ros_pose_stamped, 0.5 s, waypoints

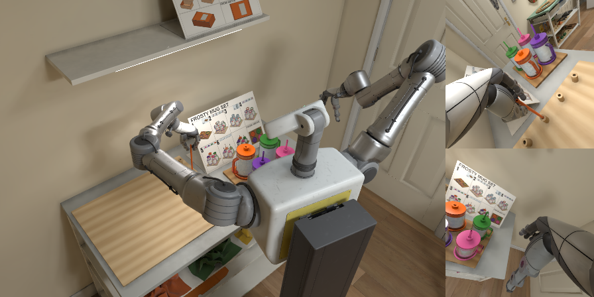R 489 -465 386, 0 0 -100, 100 0 0, 104, tips 9 -10 133, 25 112 135, 7 113 135, -11 113 131. L 732 98 193, 0 -3 -100, 8 100 -3, 11, tips 16 -36 134, 26 -65 135, 7 -63 136, -11 -44 71. Base. Camera -547 536 1320, 69 -33 -64, -42 -91 1
right_pose: {position: {x: 0.4893, y: -0.4651, z: 0.3861}, orientation: {x: -0.707, y: -0.707, z: 0.000, w: 0.002}}
right_gripper: {position: 0.1037}
right_thumb: {thumb_x: 0.0088, thumb_y: -0.0099, thumb_z: 0.1331}
right_index: {index_x: 0.0249, index_y: 0.1122, index_z: 0.1349}
right_middle: {middle_x: 0.0065, middle_y: 0.1127, middle_z: 0.1353}
right_ring: {ring_x: -0.0114, ring_y: 0.1131, ring_z: 0.1313}
left_pose: {position: {x: 0.7323, y: 0.0978, z: 0.1929}, orientation: {x: 0.042, y: 0.999, z: -0.017, w: 0.000}}
left_gripper: {position: 0.0113}
left_thumb: {thumb_x: 0.0162, thumb_y: -0.0365, thumb_z: 0.1340}
left_index: {index_x: 0.0256, index_y: -0.0646, index_z: 0.1353}
left_middle: {middle_x: 0.0068, middle_y: -0.0632, middle_z: 0.1355}
left_ring: {ring_x: -0.0106, ring_y: -0.0435, ring_z: 0.0715}
base: {forward: 0.0000, left: 0.0000, turn_left: 0.000}

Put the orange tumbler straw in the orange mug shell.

right_pose: {position: {x: 0.4891, y: -0.4650, z: 0.3862}, orientation: {x: -0.707, y: -0.707, z: 0.000, w: 0.001}}
left_pose: {position: {x: 0.7321, y: 0.0977, z: 0.1930}, orientation: {x: 0.042, y: 0.999, z: -0.017, w: 0.000}}
left_gripper: {position: 0.0000}
left_thumb: {thumb_x: 0.0177, thumb_y: -0.0421, thumb_z: 0.1345}
left_index: {index_x: 0.0257, index_y: -0.0553, index_z: 0.1354}
left_middle: {middle_x: 0.0068, middle_y: -0.0552, middle_z: 0.1356}
left_ring: {ring_x: -0.0106, ring_y: -0.0433, ring_z: 0.0713}
